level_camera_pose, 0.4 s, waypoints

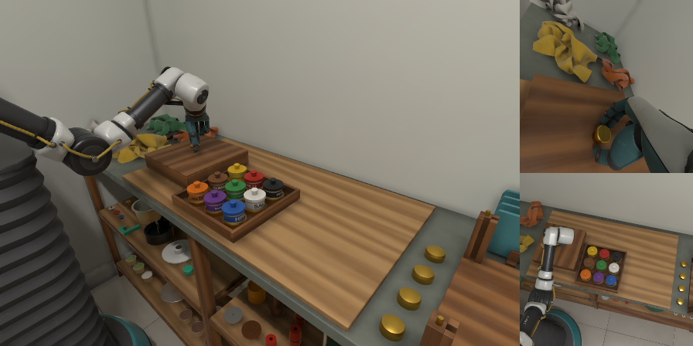R -228 357 925, 0 100 0, -23 0 97, 39, tips 15 19 125, 24 73 126, 6 74 125, -10 40 66, -22 39 59. Base. Camera 456, -2 45 89, 100 3 0
R443589481500600500477500597039t500500500i500500500m500500500r500500500l500500500 B500500500

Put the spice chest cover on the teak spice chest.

R443591481500600500477500597024t500508500i500490500m500492500l501500499
